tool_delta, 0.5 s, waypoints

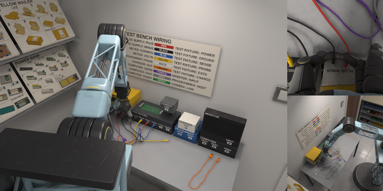R -131 948 1252, -3 99 14, -90 -9 42, 0, tips 0 -14 158, 30 113 167, 0 7 160, -30 126 155. Base. Camera 975, 1 52 86, 100 -2 0

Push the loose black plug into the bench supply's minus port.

R495503492500493500500t500504498i500499500m500493496r500500500 B500500500
